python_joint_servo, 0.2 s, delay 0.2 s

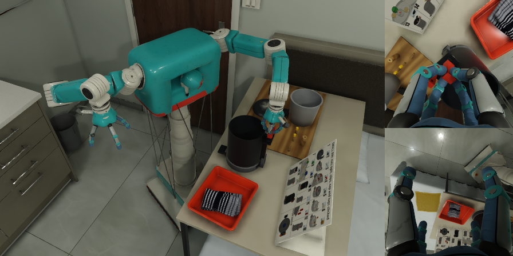R joints 54 105 -22 102 -66 115 114, 321 -495 450, 0 0 -100, 0 100 0, 126, tips 0 -73 123, 72 0 123, 0 72 123, -72 0 123. L joints 97 34 -82 64 -77 88 -12, 558 120 282, 0 0 -100, 48 -88 0, 6, tips 0 10 123, 14 0 123, 0 -9 123, -13 0 123. Torso joints 496. Base. Camera 1149 -697 1239, -59 40 -70, 59 81 -3
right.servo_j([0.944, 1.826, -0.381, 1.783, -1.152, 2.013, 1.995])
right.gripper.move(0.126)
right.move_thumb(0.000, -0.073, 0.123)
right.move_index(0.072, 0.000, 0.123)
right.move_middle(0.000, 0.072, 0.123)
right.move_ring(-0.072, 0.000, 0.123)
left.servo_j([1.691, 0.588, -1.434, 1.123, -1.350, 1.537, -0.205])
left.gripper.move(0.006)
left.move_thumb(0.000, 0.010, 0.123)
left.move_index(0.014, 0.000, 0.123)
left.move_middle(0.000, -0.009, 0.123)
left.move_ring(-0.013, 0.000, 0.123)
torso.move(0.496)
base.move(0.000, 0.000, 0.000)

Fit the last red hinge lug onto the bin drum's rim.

right.servo_j([0.945, 1.824, -0.381, 1.782, -1.153, 2.015, 1.996])
left.servo_j([1.679, 0.586, -1.437, 1.129, -1.358, 1.522, -0.206])
left.gripper.move(0.000)
left.move_thumb(0.000, -0.011, 0.108)
left.move_index(-0.016, 0.001, 0.102)
left.move_middle(0.000, 0.019, 0.100)
left.move_ring(0.018, 0.001, 0.100)
